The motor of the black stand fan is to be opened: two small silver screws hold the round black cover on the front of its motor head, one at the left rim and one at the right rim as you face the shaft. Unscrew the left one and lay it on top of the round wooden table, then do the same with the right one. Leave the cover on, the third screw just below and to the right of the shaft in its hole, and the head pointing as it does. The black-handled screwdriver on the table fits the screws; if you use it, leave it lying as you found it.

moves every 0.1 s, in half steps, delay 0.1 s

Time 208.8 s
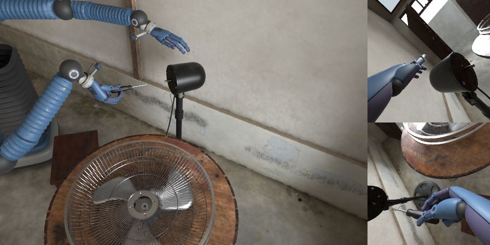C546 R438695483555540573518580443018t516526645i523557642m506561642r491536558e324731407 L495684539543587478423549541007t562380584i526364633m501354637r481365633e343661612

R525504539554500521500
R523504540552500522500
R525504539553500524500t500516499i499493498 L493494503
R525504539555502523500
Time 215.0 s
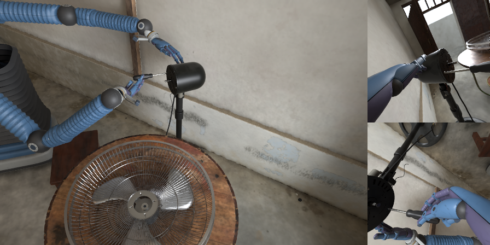C546 R460698506552480583479591535018t514526644i523557642m506561642r491536558e337755451 L487700540519584450417541538007t562380584i526364633m501354637r481365633e343672617

R501488502465500484500
R499490503465500484500
R500488500463500485500
R499488503463500485500
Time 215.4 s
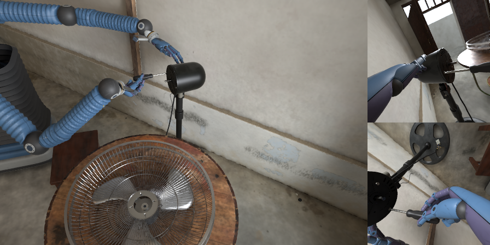C546 R460698506550496586490599510018t514526644i523557642m506561642r491536558e339748443 L487701539519584450417541538007t562380584i526364633m501354637r481365633e343672616

R499488503465500484500
R500490504465500484500
R500488504463500485500
R501488502463500485500
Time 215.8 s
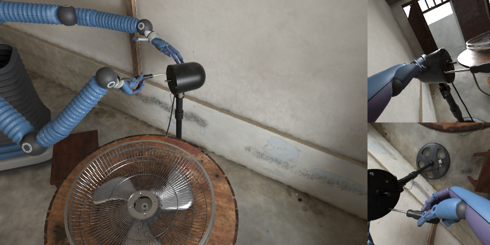C546 R461698506550514585501599484018t514526644i523557642m506561642r491536558e341741436 L487701539519584450417541538007t562380584i526364633m501354637r481365633e343672616

R499490503465498484500
R500488504465498484500
R499490507465500484500
R499488507465500484500
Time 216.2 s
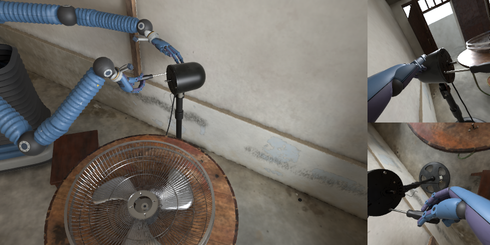C546 R461697505552530580511590459018t514526644i523557642m506561642r491536558e343734431 L487701539519584450417541538007t562380584i526364633m501354637r481365633e343672616

R499490507465500484500
R499490507465500484500
R499490507465500484500t502516500
R499490507465498484500
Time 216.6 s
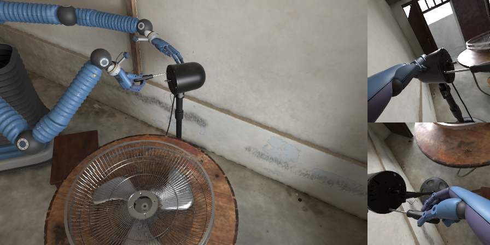C546 R461697506556544571521575437018t514526644i523557642m506561642r491536558e345728428 L487701539519584450417541538007t562380584i526364633m501354637r481365633e343672616

R499490507471498486500
hold
hold
hold
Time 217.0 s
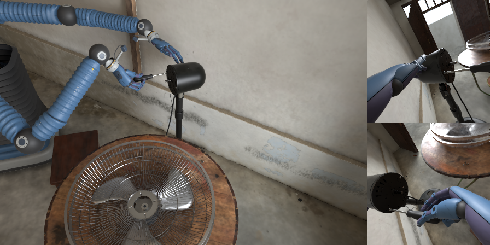C546 R461697506559551563526562426018t514525645i523557642m506561642r491536558e346724426 L487701539519584450417541538007t562380584i526364633m501354637r481365633e343672616

hold
R500496504499500498500
R500494506486500493500
R499492509473500487500
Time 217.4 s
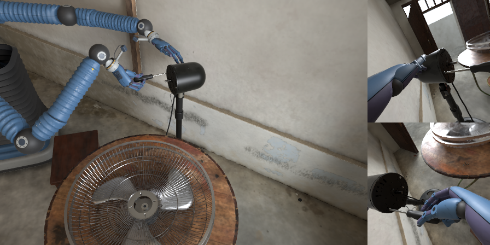C546 R461697506559551562527561425018t514525645i523557642m506561642r491536558e346724426 L487701539519584450417541538007t562380584i526364633m501354637r481365633e343672616

R496490512465500484500
R496492510463500483500
R499494509463498483500
R499494509465498484500
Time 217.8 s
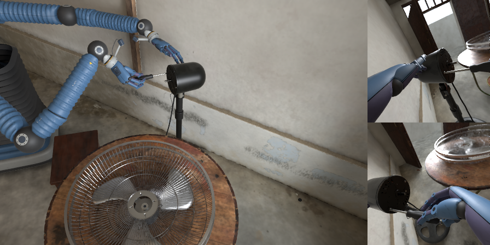C546 R461696506565559548532536413018t514525645i523557642m506561642r491536558e347720426 L487701539519584450417541538007t562380584i526364633m501354637r481365633e343672616

R498494510465500484500
R496494512463500483500
R498494510463498483500
R498498510465498482500
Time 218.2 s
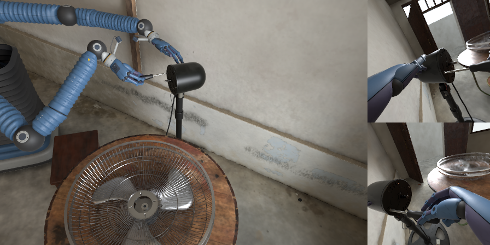C546 R460696506571562532535508407018t514525645i523556642m506561642r491536558e348717425 L487701539519584450417541538007t562380584i526364633m501354637r481365633e343672616

R498498512465500482500
R496496512463500483500
R498494510463498485500
R499498509465498484500
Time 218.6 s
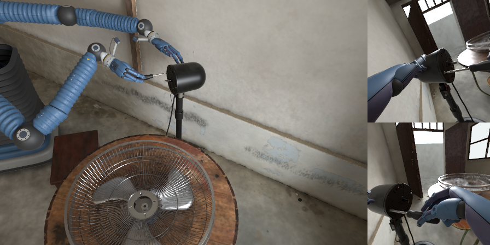C546 R460696507578560516535479409018t514525645i523556642m506561642r491536558e349715425 L487701539519584450417541538007t562380584i526364633m501354637r481365633e343672616

R499500509465498482500
R498498512463498483500
R498498510463498483500
R499502509465498482500
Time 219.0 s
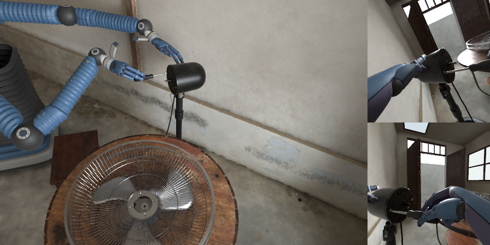C546 R460696507585553502532451419018t514525645i523556642m506561642r491536558e349713424 L487701539519584450417541538007t562380584i526364633m501354637r481365633e343672616

R498504512465500482500
R498500512463500485500
R499500507463498485500
R500502506463498483500
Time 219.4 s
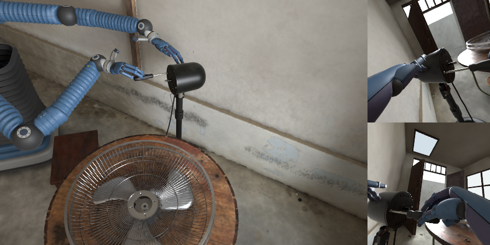C546 R460696508590542489525428435018t514525645i523556642m506561642r491536558e349713423 L487701539519584450417541538007t562380584i526364633m501354637r481365633e343672616

R500504506463498483500
R500504506465498482500
R500502506465498484500
R500502506463498485500
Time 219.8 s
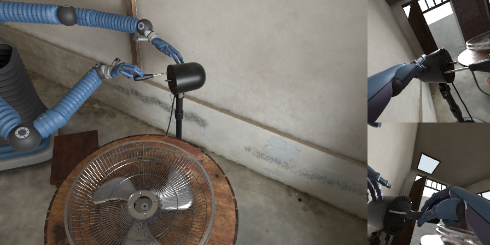C546 R460696508594527480516411457018t514525645i523556642m506561642r491536558e348712421 L487701539519584450417541538007t562380584i526364633m501354637r481365633e343672616

R500502506463498483500
R502504504463498483500
R502502504463498485500
R500502506463498485500
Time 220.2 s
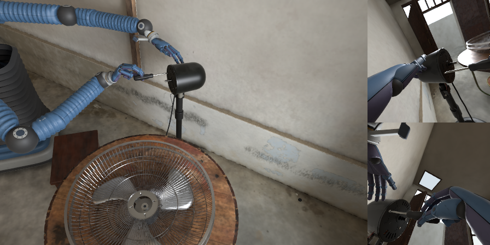C546 R460697508597510476506402483018t514525645i523556642m506561642r491536558e346711418 L487701539519584450417541538007t562380584i526364633m501354637r481365633e343672616

R502502504463498483500
R501504502463498483500
R503502501463498485500
R503504503465498484500
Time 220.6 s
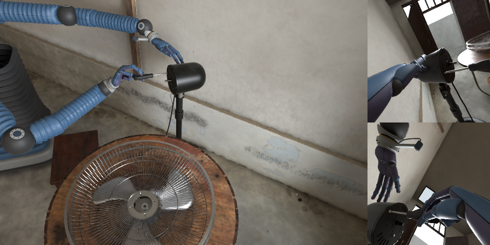C546 R460697509597492476494401510018t514525645i523556642m506561642r491536558e344710415 L487701539519584450417541538007t562380584i526364633m501354637r481365633e343672616

R501504502463498483500
R503504501463498483500
R504502498463498485500
R503502501463498485500t503517500m501491497
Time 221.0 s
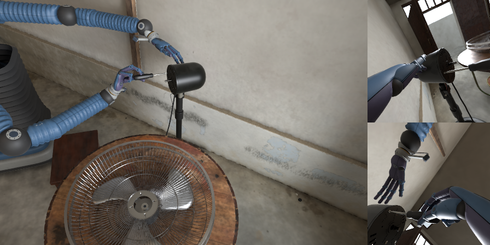C546 R460698509595475481483408535018t514525645i523556642m506561642r491536558e343707412 L487701539519584450417541538007t562380584i526364633m501354637r481365633e343672616

R504502498463498485500
R504500498463498485500
R504500498463498485500
R504500498463498485500
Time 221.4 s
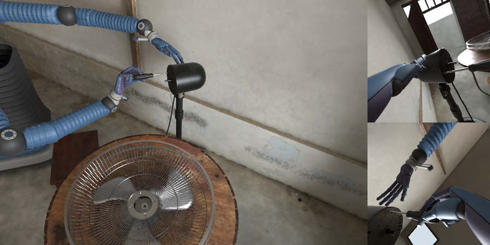C546 R460698508592461490473423558018t514525645i523556642m507561642r491536558e341704408 L487701539519584450417541538007t562380584i526364633m501354637r481365633e343672616

R504500498462498486500
R504498498463498485500
R504498498478498489500
R504498498492498497500
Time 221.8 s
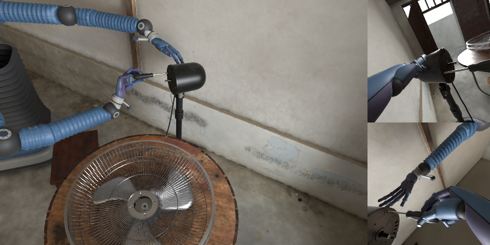C546 R460698508587450502465444575018t514525645i523556642m507561643r491536558e339700405 L487701539519584450417541538007t562380584i526364633m501354637r481365633e343672616

hold
R502492504t504517499
hold
R496494500500500500500
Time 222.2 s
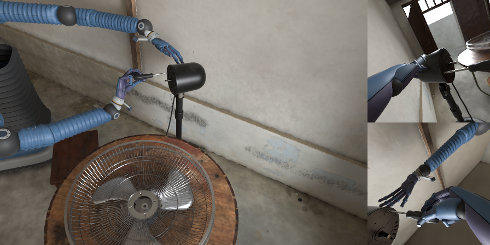C546 R460699508586450504465445576018t515525645i523556642m507561643r491536558e339699405 L487701539519584450417541538007t562380584i526364633m501354637r481365633e343672616

R491494499
R491492499510498504500
R493490499529496512500
R494488500550496521500
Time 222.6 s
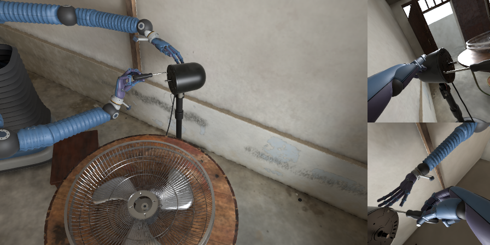C546 R459698507588452502465440572018t516526645i523557642m507561643r491536558e338699404 L487701539519584450417541538007t562380584i526364633m501354637r481365633e343672616

R493488505565498527500e515540531
R493488505573500530500e517542536 L493494503
R492484508576502533500t500516499e519544540
R492484508576504533500e517544541
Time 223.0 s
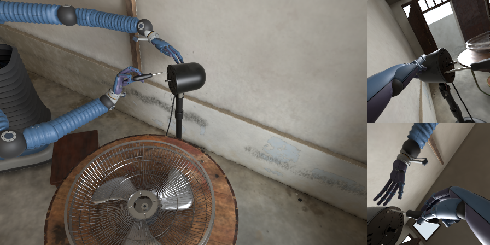C546 R459698507595474485480408535018t516526645i523556642m507561643r491536558e340706408 L487701540519584450417541538007t562380584i526364633m501354637r481365633e343672617

R492486508578504533500e518542543
R494484502578502533500e517538541 L494494500
R496482500576502533500e516534539
R496484502576504533500e516532539
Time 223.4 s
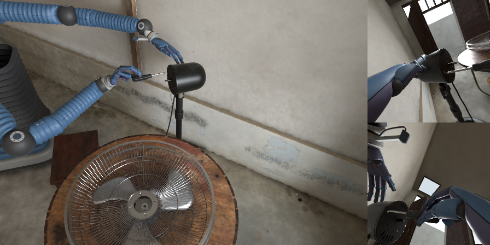C546 R458697507597508479504402480018t515525644i523556642m507561643r491536558e343713415 L487701539519584450417541538007t562380584i526364633m501354637r481365633e343672617

R498482501576504533500e516528539
R499482498577502535500e513526536
R500484494577502535500e511528532
R499484492576502533500e508528531
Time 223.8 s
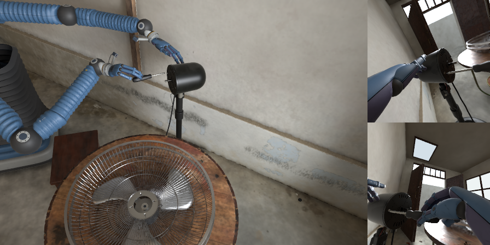C546 R458697507591541492525432431018t515525644i523556642m507561643r491536558e346718422 L487701539519584450417541538007t562380584i526364633m501354637r481365633e343672616

R501488493576502533500e507530532
R503484492575502534500e505530533
R501488493575502534500e504534535
R502492490575502534500e500540537
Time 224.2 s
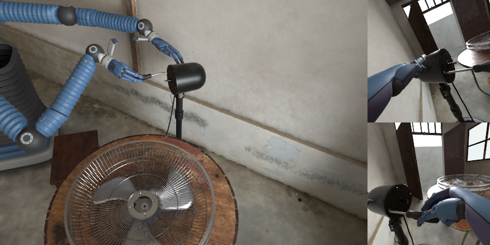C546 R458696507578559520534487407018t515525644i523556642m507561643r491536558e347724428 L487700539519584450417541538007t562380584i526364633m501354637r481365633e343672617

R502496490574502532500e497544540
R502496490574502532500e497546545
R501498491576502533500e496548549
R503500492576502533500e497550555
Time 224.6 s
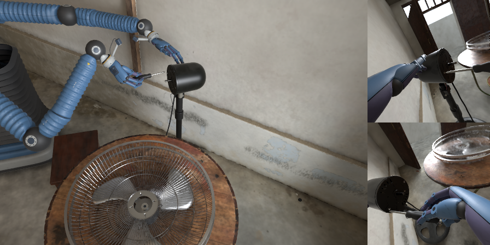C546 R458696506564556552528546416018t515526644i523556642m507561643r491536558e347732436 L487701539519584450417541538007t562380584i526364633m501354637r481365633e343672616

R503500492575502534500
R502502495574502532500
R502502495574502532500
R501504497574502532500e493546572
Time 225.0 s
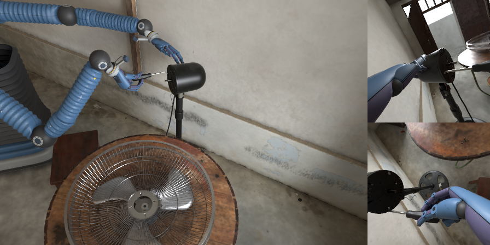C546 R459696506554533577510589455018t515526644i523556642m507561643r491536558e346743449 L487701539519584450417541538007t562380584i526364633m501354637r481365633e343672616

R502508495576500532500
R501508497576500532500
R501506502576502533500
R500504504569502532500
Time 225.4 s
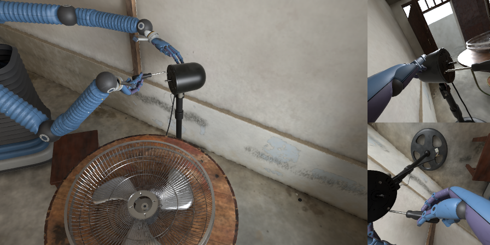C546 R459697506551499586487599510018t515526644i523556642m507561643r491536558e345753466 L487701539519584450417541538007t562380584i526364633m501354637r481365633e343672617

R500504504561502527500
R500504504549502519500i499495498m499490495
R502502504537500515500
R499498503523500510500
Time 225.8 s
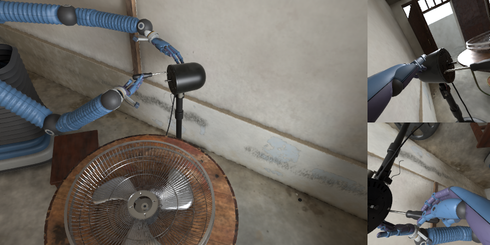C546 R460697506555473579470582549018t515526644i523557642m507561643r491536558e343759483 L487701539519584450417541538007t562380584i526364633m501354637r481365633e343672616

hold
hold
hold
R499500498
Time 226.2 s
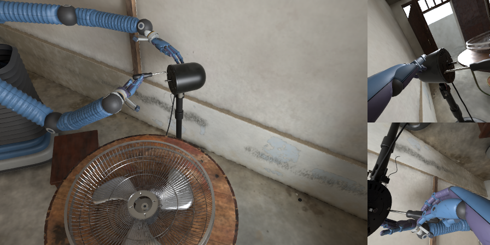C546 R460697506556469577468577555018t515526644i523557642m507561642r491536558e342760487 L487701539519584450417541538007t562380584i526364633m501354637r481365633e343672616

R501504497
R501502497
hold
hold
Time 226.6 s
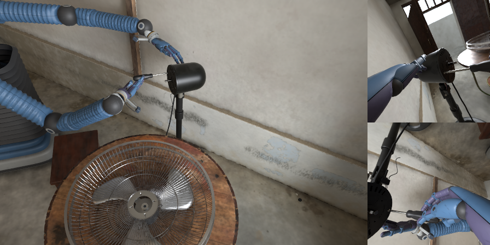C546 R460698505556469577468577554018t515526644i523557642m507561642r491536558e342760486 L487701539519584450417541538007t562380584i526364633m501354637r481365633e343672616

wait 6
R499496503
hold
R501494502492500497500
R500492500478500489500
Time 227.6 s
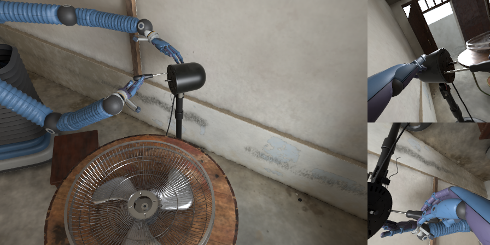C546 R461698506556469577468578554018t515526644i523557642m507561642r491536558e342760486 L487701539519584450417541538007t562380584i526364633m501354637r481365633e343672616

R497490499468500485500
R498490501463500485500
R501490497463498485500
R502488499463498485500
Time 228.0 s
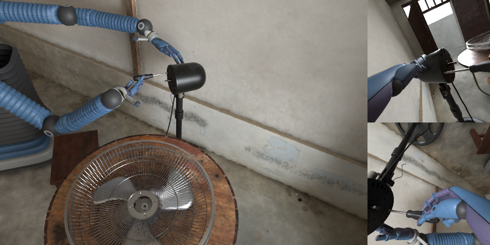C546 R461698506553481582475589537018t515526644i523557642m507561642r491536558e343758478 L487701539519584450417541538007t562380584i526364633m501354637r481365633e343672616

R498488501463500485500
R499490503465500484500
R499492503465500484500
R499488503463500485500
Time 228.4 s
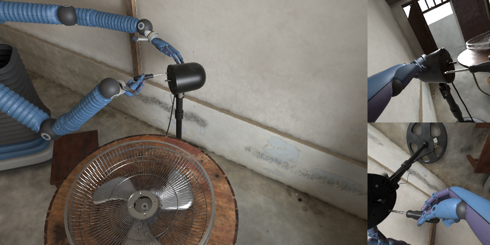C546 R461698506551497586486598512018t515526644i523557642m507561642r491536558e345754469 L487701539519584450417541538007t562380584i526364633m501354637r481365633e343672616

R499488503463498485500
R499488503463498485500
R498492505465500484500
R500490504465500484500
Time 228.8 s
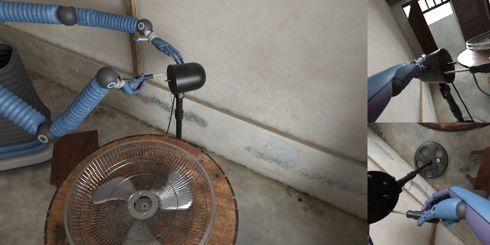C546 R461698506551515585497599485018t515526644i523557642m507561642r491536558e346749460 L487701539519584450417541538007t562380584i526364633m501354637r481365633e343672616

R498490505463500485500
R498490505463500483500
R498492505465500484500
R500492504465498484500
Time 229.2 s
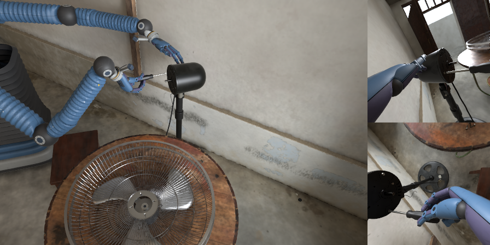C546 R461698506554531579508591459018t515526644i523556642m507561642r491536558e346745453 L487701539519584450417541538007t562380584i526364633m501354637r481365633e343672616

R500490504463498485500
R499488507463500485500
R499490507465500484500
R499494507465500482500
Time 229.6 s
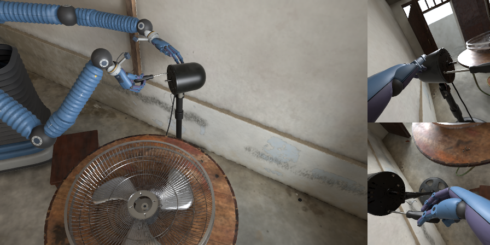C546 R461698506557544569518576437018t514526644i523556642m507561642r491536558e347740446 L487701539519584450417541538007t562380584i526364633m501354637r481365633e343672616

R498496505465498482500
R499492507463498485500
R499492509463500485500
R497492508465500484500
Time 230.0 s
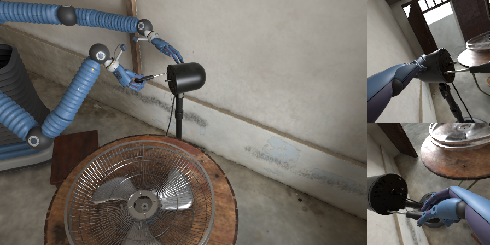C546 R461698506562554557526554420018t514526644i523556642m507562642r491536558e347736441 L487701539519584450417541538007t562380584i526364633m501354637r481365633e343672616

R497494508465500484500
R498496510465500484500
R499494509463500485500
R500494506463498485500
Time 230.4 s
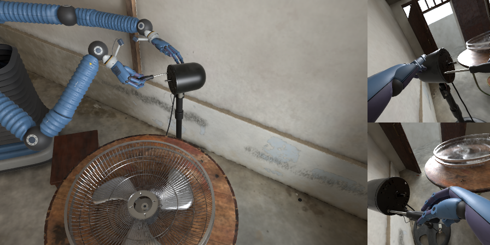C546 R461698506569560541531528409018t514526644i523556642m507561642r491536558e348732437 L487701539519584450417541538007t562380584i526364633m501354637r481365633e343672616

R499496507465498482500
R498500505465498482500
R498498510465500484500
R499494509463500485500
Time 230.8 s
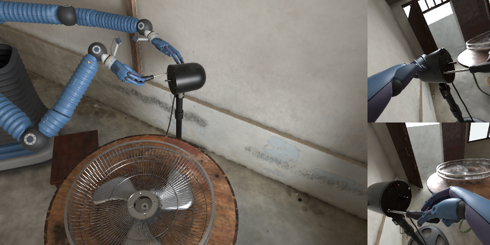C546 R461698506575560526533499406018t514526644i523556642m507561642r491536558e347729433 L487701539519584450417541538007t562380584i526364633m501354637r481365633e343672616

R498496510463500485500
R500498504465498484500
R499500507465498482500t503516500
R499500507465500482500
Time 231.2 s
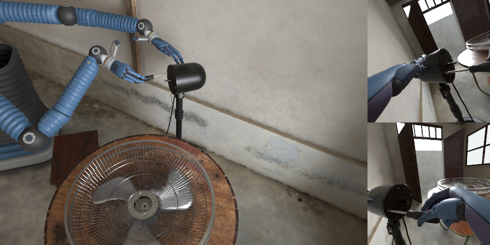C546 R461698506582557511532471410018t514526644i523556642m507561642r491536558e347726431 L487701539519584450417541538007t562380584i526364633m501354637r481365633e343672616

R499498509463500485500
R500498506463498485500
R500500504465498484500
R502502504465498484500
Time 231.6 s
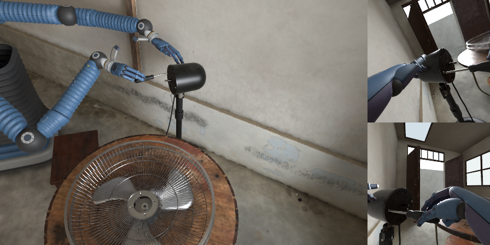C546 R461697507588548497528444422018t515526645i523556642m507561642r491536558e346724428 L487701539519584450417541538007t562380584i526364633m501354637r481365633e343672616

R500502506463500483500
R500500506463500483500
R502500504465498484500
R502500504465498484500
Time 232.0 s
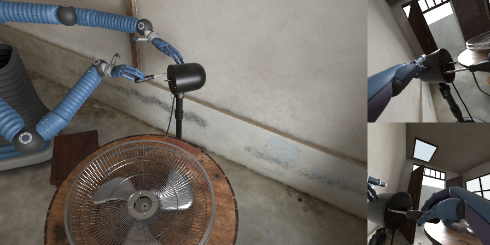C546 R461698507593535486520423440018t515526645i523556641m507561642r491536558e345723425 L487701539519584450417541538007t562380584i526364633m501354637r481365633e343672616

R500504504465500482500
R500504504465500482500
R503500503463498485500
R503498501463498485500
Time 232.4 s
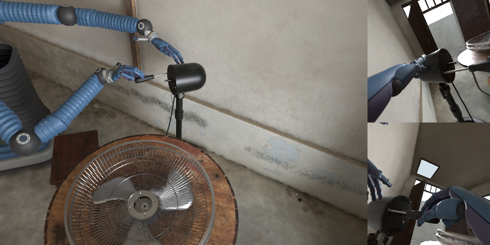C546 R461698507596520479511408462018t515526645i523556641m507561642r491536558e344722422 L487701539519584450417541538007t562380584i526364633m501354637r481365633e343672616

R503498501463498485500
R501502502465498482500
R503502501465498482500
R503500501463500485500
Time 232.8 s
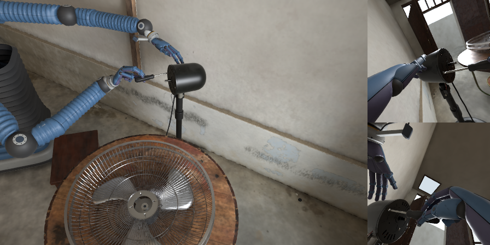C546 R461698507597503477500401488018t515526645i523556641m507561642r491536558e342720418 L487701539519584450417541538007t562380584i526364633m501354637r481365633e343672616

R503498501463500485500
R503500501465498484500
R504500498465498484500
R504498498463498485500
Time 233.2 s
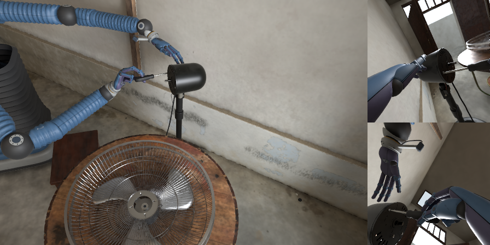C546 R461698507597486479489402515018t515526645i523556641m507561642r491536558e340717414 L487701539519584450417541538007t562380584i526364633m501354637r481365633e343672616

R504500498463498483500
R503500497463498483500
R504498498463498485500
R504496498463500485500
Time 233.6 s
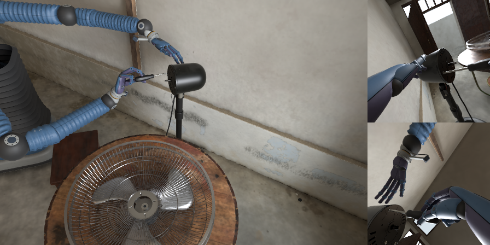C546 R461699507594470486478411540018t515526645i523556641m507561642r491536558e339713410 L487701539519584450417541538007t562380584i526364633m501354637r481365633e343672616

R504496498463500485500
R504498498463498485500
R503498497465498484500
R505498496465498484500
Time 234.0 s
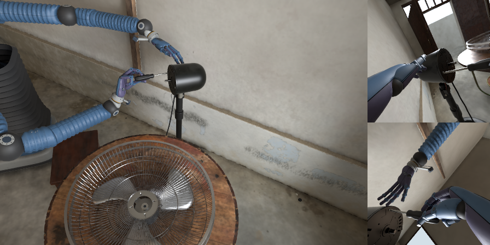C546 R461699507590457496469428562018t515526645i523556641m507561642r491536558e337709407 L487701539519584450417541538007t562380584i526364633m501354637r481365633e343672616

R506496498471498488500
hold
hold
R503494501500500500500
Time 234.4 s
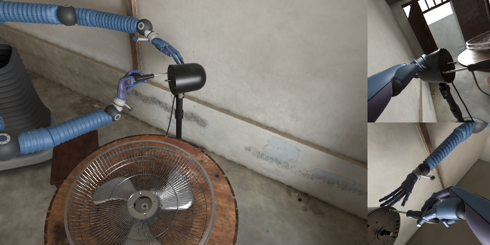C546 R461699507586450506463444574018t515526645i523556641m507561642r491536558e337705405 L487701539519584450417541538007t562380584i526364633m501354637r481365633e343672617

hold
R496494502
R493494499
R492490497503500501500
